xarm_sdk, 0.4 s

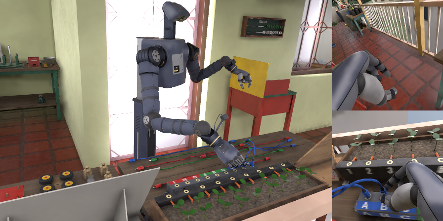R 667 -342 61, 47 55 -69, 77 -64 2, 1, tips 17 36 124, 16 58 125, 7 45 63, -10 43 56, -22 42 51. L 417 414 214, 36 -15 -92, -74 -65 -18, 15, tips 15 -26 124, 15 -67 125, 6 -43 75, -10 -40 66, -21 -39 60. Base. Camera 919 -1349 611, -51 80 -32, 83 55 4
right.set_servo_cartesian([666.6, -342.0, 60.7, 178.5, -46.3, 51.1])
right.set_gripper_position(5)
right.move_thumb(16.5, 35.8, 124.1)
right.move_index(15.7, 58.0, 125.1)
right.move_middle(6.8, 44.7, 62.6)
right.move_ring(-10.3, 42.8, 56.2)
right.move_little(-21.9, 41.5, 51.4)
left.set_servo_cartesian([417.1, 414.3, 214.0, -168.8, -20.4, -52.6])
left.set_gripper_position(131)
left.move_thumb(14.6, -25.6, 124.2)
left.move_index(15.0, -67.4, 125.0)
left.move_middle(6.1, -43.4, 74.6)
left.move_ring(-10.1, -40.1, 66.0)
left.move_little(-21.5, -39.1, 59.5)
base.move(0.0, 0.0, 0.0)

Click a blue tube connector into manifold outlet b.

right.set_servo_cartesian([666.5, -341.9, 55.0, 179.0, -46.0, 50.8])
right.set_gripper_position(0)
right.move_thumb(17.0, 54.9, 117.0)
right.move_index(18.8, 39.7, 117.7)
right.move_middle(6.8, 44.8, 62.5)
right.move_ring(-10.7, 42.4, 55.8)
right.move_little(-21.2, 40.6, 52.0)
left.set_servo_cartesian([418.2, 413.8, 213.6, -168.8, -20.3, -52.6])
left.move_thumb(14.7, -25.7, 124.2)
left.move_index(14.6, -67.8, 125.0)
left.move_middle(6.0, -43.3, 74.6)
left.move_ring(-10.2, -40.3, 65.2)
left.move_little(-21.2, -39.1, 59.6)
